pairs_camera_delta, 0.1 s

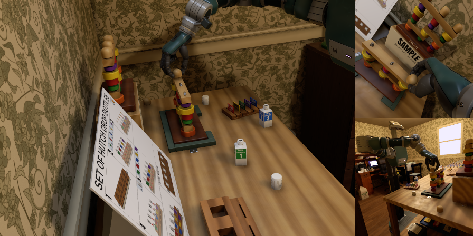R -1 -159 1172, 10 88 45, -93 24 -26, 24, tips 14 27 124, 24 67 125, 6 66 124, -10 42 56, -22 41 51. Base. Camera 572, -10 -89 -45

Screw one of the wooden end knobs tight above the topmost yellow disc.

position x=-1 y=-1 z=-1 rotation rx=+2.5 ry=+22.2 rz=+11.3 grip=-15 thumb thumb_x=+3 thumb_y=+18 thumb_z=-5 index index_x=-2 index_y=-8 index_z=-2 middle middle_x=+0 middle_y=-7 middle_z=-2 ring ring_x=+0 ring_y=+0 ring_z=+0 little little_x=+0 little_y=+0 little_z=+0 | base forward=+0 left=+0 turn_left=+0.0
